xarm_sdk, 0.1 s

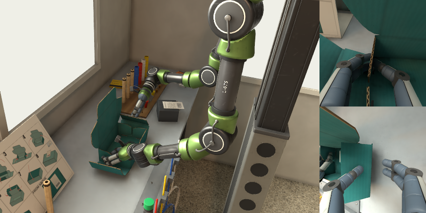R 479 -194 94, 28 45 -85, 15 -89 -42, 41, tips 0 -29 145, 12 29 146, -12 29 146. L 500 95 32, 83 1 -56, 0 -100 -1, 0, tips 0 5 143, 12 -9 146, -12 -9 146. Base. Camera 69 1042 920, 19 -84 -51, -96 -27 9
right.set_servo_cartesian([479.1, -194.2, 93.8, -153.5, -18.2, 0.6])
right.set_gripper_position(276)
right.move_thumb(0.0, -29.3, 145.2)
right.move_index(11.5, 28.6, 146.2)
right.move_middle(-11.5, 28.9, 146.4)
left.set_servo_cartesian([499.8, 94.7, 32.5, -178.8, -55.7, -1.0])
left.set_gripper_position(0)
left.move_thumb(0.0, 4.7, 142.8)
left.move_index(11.5, -8.5, 146.5)
left.move_middle(-11.5, -9.2, 146.2)
base.move(0.0, 0.0, 0.0)

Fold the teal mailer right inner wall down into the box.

right.set_servo_cartesian([476.3, -161.1, 86.7, -149.1, -19.9, 0.6])
right.set_gripper_position(284)
right.move_thumb(0.0, -30.3, 145.4)
right.move_index(11.5, 28.8, 146.1)
right.move_middle(-11.5, 29.6, 146.5)
left.set_servo_cartesian([499.8, 95.2, 28.4, -179.9, -57.5, -0.1])
left.move_thumb(0.0, -15.2, 131.4)
left.move_index(11.5, 11.0, 136.9)
left.move_middle(-11.5, 11.8, 135.6)
